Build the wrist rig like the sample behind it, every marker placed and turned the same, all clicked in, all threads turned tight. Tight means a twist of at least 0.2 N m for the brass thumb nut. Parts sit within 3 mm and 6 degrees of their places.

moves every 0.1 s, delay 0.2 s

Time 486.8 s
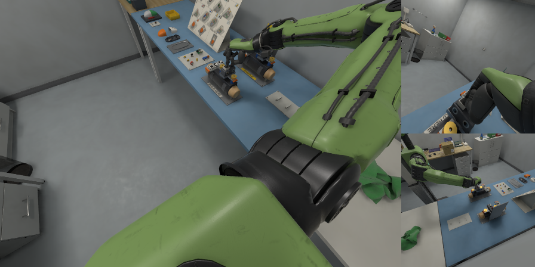C562 R533599397467594510421467551000t521544580i518545623m506544575r490540566e593532322

R500506500499502500500i499503501
R500506500i499503501
Ri499504501
hold
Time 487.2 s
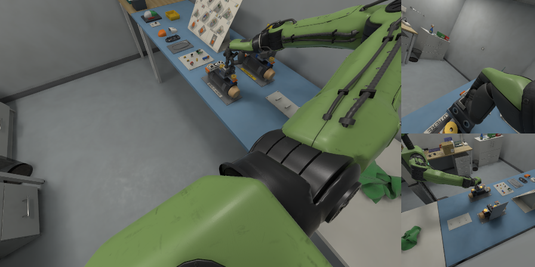C561 R533600398467594510422467553000t521544580i518545624m506544575r490540566e593532323

hold
R500499500500498500500i499505502
R500491500499496501500
R499477501499494501500i499506502
R498465501500492501500i500501500
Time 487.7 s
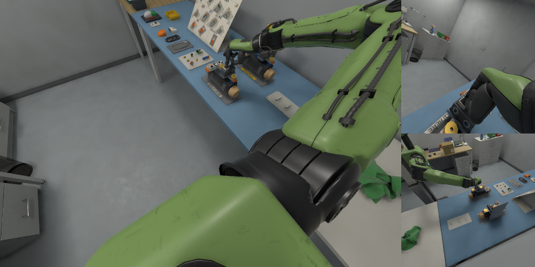C562 R533599397467594509421467551000t521544580i517547624m506544575r490540566e593532322

R495461499505490500500i500499500
R492466499510488499500
R490478499514488497500i500499500
R489487499516489497500
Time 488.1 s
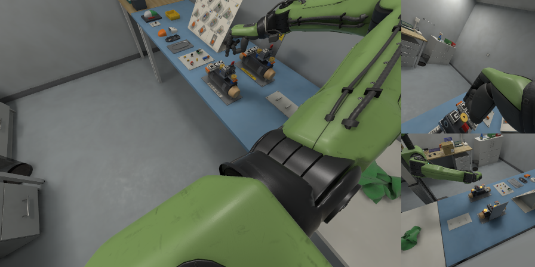C562 R531586398465593509415465540000t521544580i517549625m506544575r490540566e591527322

R488492498517490497500
R488492498517490497500
R488492498517491497500
R488491498517491497500
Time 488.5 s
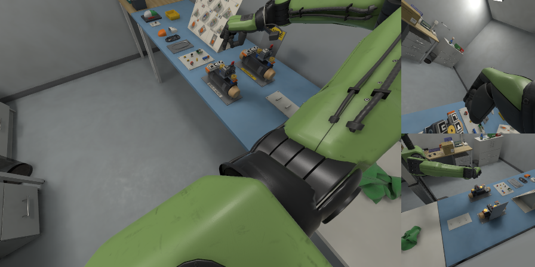C562 R527580398467591525409462518000t521544580i517548625m506544575r490540566e591524321

R488491498517491497500
R488490498517491497500
R488490497517491497500
R488490497517492497500
